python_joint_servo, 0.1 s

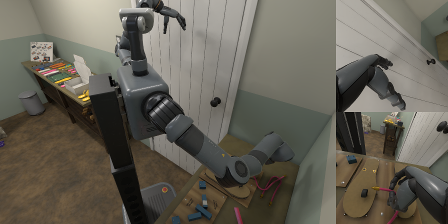R joints 33 46 -37 74 90 -93 -73, 485 -285 56, -31 -16 -94, -17 98 -11, 0, tips 18 35 108, 24 53 110, 6 45 63, -14 43 56. L joints -22 92 87 125 108 -97 12, 353 371 660, 27 19 -94, -91 37 -19, 96, tips 17 13 122, 29 -106 123, 6 -107 125, -18 -107 121. Torso joints 761. Base. Camera -68 -663 848, 27 77 -58, 94 -35 -3
right.servo_j([0.571, 0.803, -0.652, 1.297, 1.576, -1.621, -1.266])
right.gripper.move(0.000)
right.move_thumb(0.018, 0.035, 0.108)
right.move_index(0.024, 0.053, 0.110)
right.move_middle(0.006, 0.045, 0.063)
right.move_ring(-0.014, 0.043, 0.056)
left.servo_j([-0.386, 1.602, 1.515, 2.180, 1.878, -1.690, 0.208])
left.gripper.move(0.096)
left.move_thumb(0.017, 0.013, 0.122)
left.move_index(0.029, -0.106, 0.123)
left.move_middle(0.006, -0.107, 0.125)
left.move_ring(-0.018, -0.107, 0.121)
torso.move(0.761)
base.move(0.000, 0.000, 0.000)

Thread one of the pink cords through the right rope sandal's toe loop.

right.servo_j([0.576, 0.798, -0.653, 1.276, 1.574, -1.620, -1.278])
right.move_thumb(0.018, 0.042, 0.105)
right.move_index(0.024, 0.045, 0.105)
right.move_ring(-0.013, 0.042, 0.057)
